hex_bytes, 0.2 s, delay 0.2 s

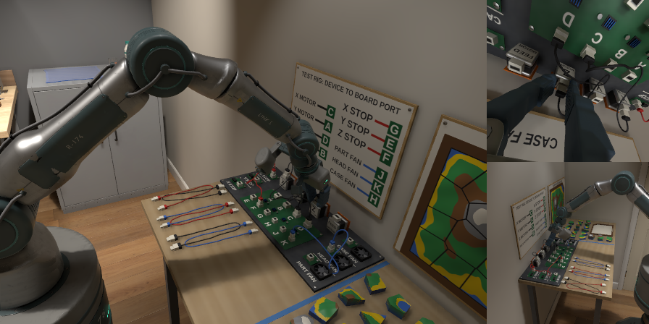R 234 552 785, 32 89 31, -65 -3 76, 21. Base. Camera 628, 2 49 87, 100 -5 0

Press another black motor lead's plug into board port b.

7CD8096A97DB7F4812C32800800800
